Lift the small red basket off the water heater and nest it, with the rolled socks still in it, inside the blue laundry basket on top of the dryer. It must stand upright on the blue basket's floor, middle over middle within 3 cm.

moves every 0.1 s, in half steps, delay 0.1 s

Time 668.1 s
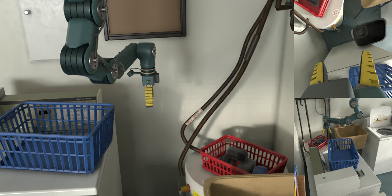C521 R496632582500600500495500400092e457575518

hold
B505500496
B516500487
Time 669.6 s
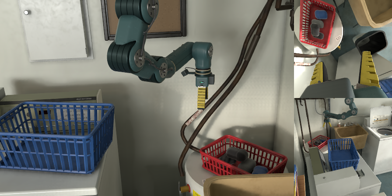C521 R553632567500600500471500404092e500575515

hold
R514506508503508499460
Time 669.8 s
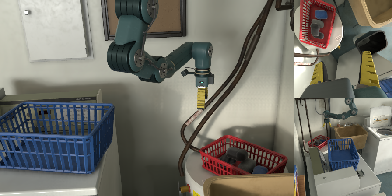C521 R553632568500600500471500404092e500575515

R528514515507516498460
R545522522510522496461
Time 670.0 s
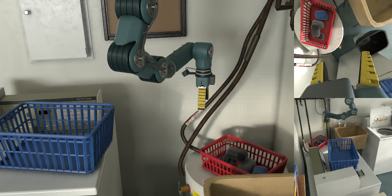C521 R554633569500600501468501405085e500575515

R555528524513528494500
R560530528516532493500
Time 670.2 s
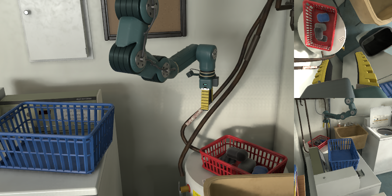C521 R559636571502600505460505409060e502576517

R561532526514532491500
R561532524515532489500
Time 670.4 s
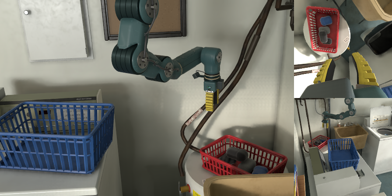C521 R566639574505599510449511415051e505576519

R562530522513532488500
R562530518513530488500
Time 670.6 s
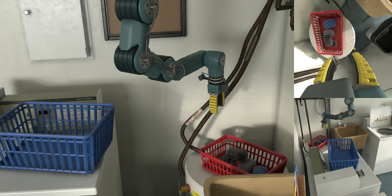C521 R572642577510598514440517422051e508577521

R560528517513528488500
R547524512511524489500
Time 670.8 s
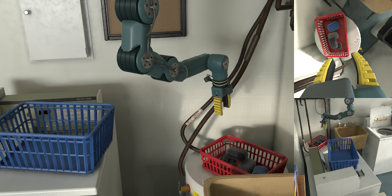C521 R579646578515597517433523430051e510578524

R535516510506518491500
R517508505502510494500
